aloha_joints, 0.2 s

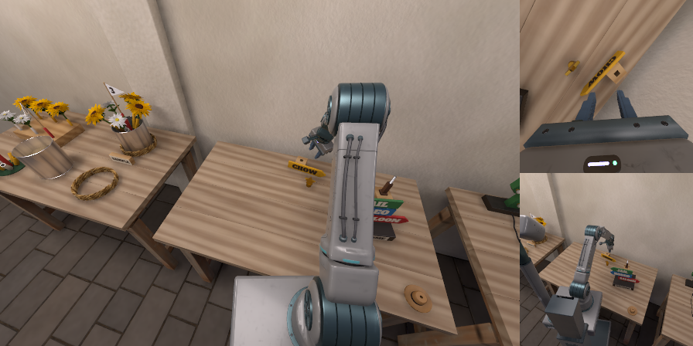R joints 6 44 -9 89 24 31 34, 693 -104 171, 32 5 -95, 85 43 31, 39. Torso joints 555. Base. Camera 2 150 804, 66 0 -75, -1 -100 0
[0.102, 0.773, -0.149, 1.552, 0.423, 0.546, 0.588, 0.35, 0.555, 0.000, 0.000, 0.000]

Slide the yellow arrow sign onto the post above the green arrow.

[0.133, 0.865, -0.175, 1.417, 0.562, 0.720, 0.856, 0.35, 0.555, 0.000, 0.000, 0.000]
